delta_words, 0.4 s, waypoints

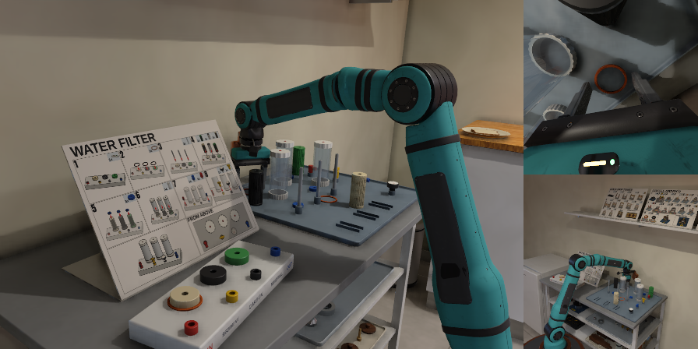R -21 435 1341, 0 100 0, -94 0 -34, 72. Camera 461, 1 28 96, 100 -4 0

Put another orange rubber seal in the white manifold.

R down 8 tipaway 0
